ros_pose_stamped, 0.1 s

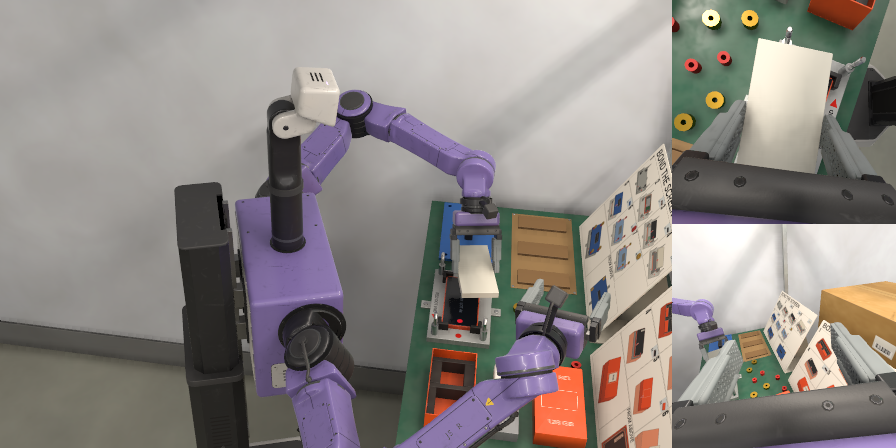R 450 -377 422, 64 76 -7, 76 -63 15, 94. L 468 80 115, -8 -49 -87, -99 17 -1, 78. Base. Camera -98 -1337 1325, 14 79 -59, 98 -18 0
right_pose: {position: {x: 0.4495, y: -0.3769, z: 0.4217}, orientation: {x: -0.638, y: -0.357, z: -0.637, w: 0.242}}
right_gripper: {position: 0.0940}
left_pose: {position: {x: 0.4684, y: 0.0796, z: 0.1146}, orientation: {x: 0.624, y: -0.738, z: 0.168, w: 0.194}}
left_gripper: {position: 0.0776}
base: {forward: 0.0000, left: 0.0000, turn_left: 0.000}

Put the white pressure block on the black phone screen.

right_pose: {position: {x: 0.4492, y: -0.3771, z: 0.4218}, orientation: {x: -0.638, y: -0.357, z: -0.637, w: 0.242}}
left_pose: {position: {x: 0.4468, y: 0.0745, z: 0.0935}, orientation: {x: 0.564, y: -0.784, z: 0.152, w: 0.210}}
left_gripper: {position: 0.0676}
base: {forward: 0.0000, left: 0.0000, turn_left: -0.001}
